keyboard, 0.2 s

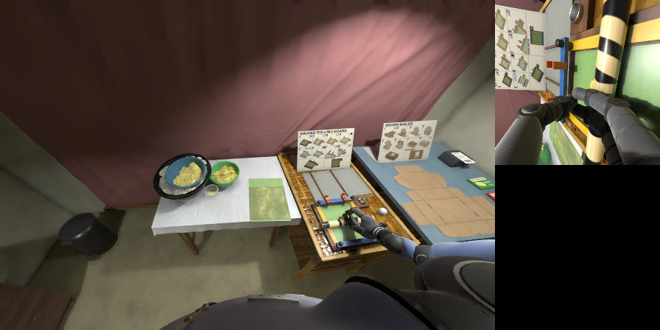R 555 851 441, -12 61 78, 10 79 -61, 0, tips 0 -11 176, 15 0 175, -15 0 174. Base. Camera 937, 0 71 70, 100 0 0

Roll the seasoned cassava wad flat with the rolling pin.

> a1 r1 w9 i2
